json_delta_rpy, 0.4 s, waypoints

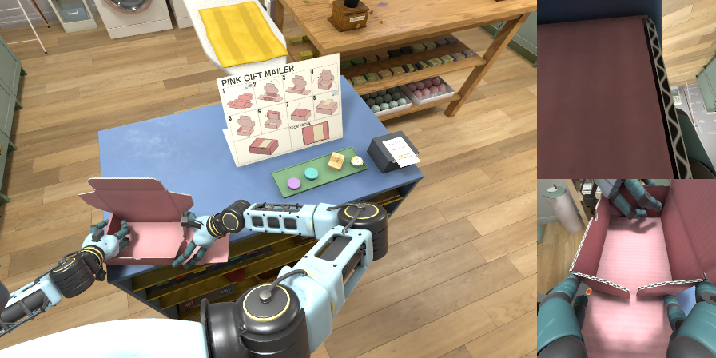R 392 -77 828, 15 73 -67, 98 -19 1, 112, tips 19 -65 131, 19 88 117, -19 62 132, -19 -64 132. L 482 103 831, 77 -19 -61, 30 95 9, 5, tips 18 19 133, 19 -2 127, -19 -14 132, -19 28 134. Base. Camera 26 -212 1627, 53 -17 -83, -27 -96 2

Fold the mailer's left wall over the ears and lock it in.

{"right": {"position": {"x": -0.1, "y": 1.1, "z": -2.9}, "rotation": {"roll": -0.1, "pitch": 0.5, "yaw": 0.5}, "thumb": {"thumb_x": -0.1, "thumb_y": 2.9, "thumb_z": 1.3}, "index": {"index_x": 0.0, "index_y": -6.5, "index_z": 4.3}, "middle": {"middle_x": 0.0, "middle_y": 4.5, "middle_z": -1.5}, "ring": {"ring_x": 0.0, "ring_y": -0.1, "ring_z": -0.1}}, "left": {"position": {"x": 4.0, "y": -1.0, "z": -10.1}, "rotation": {"roll": -1.5, "pitch": -2.9, "yaw": -0.7}, "grip": 0.00, "thumb": {"thumb_x": -0.8, "thumb_y": -5.9, "thumb_z": -1.4}, "index": {"index_x": 0.0, "index_y": 5.1, "index_z": -2.9}, "middle": {"middle_x": 0.0, "middle_y": 0.1, "middle_z": 0.0}, "ring": {"ring_x": 0.0, "ring_y": -0.7, "ring_z": 0.0}}}
